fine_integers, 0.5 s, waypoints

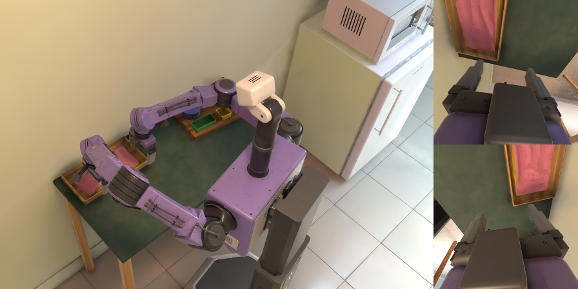R 519 24 162, 10 -2 -99, 98 -20 10, 94. L 558 224 161, 10 -2 -99, -98 19 -10, 94. Base. Camera -311 875 1672, 32 -54 -78, -81 -58 7
51858,2390,16163,23658,19380,933,9377,55772,22418,16063,-19519,23750,-1175,9384,0,0,0

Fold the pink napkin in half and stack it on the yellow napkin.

done
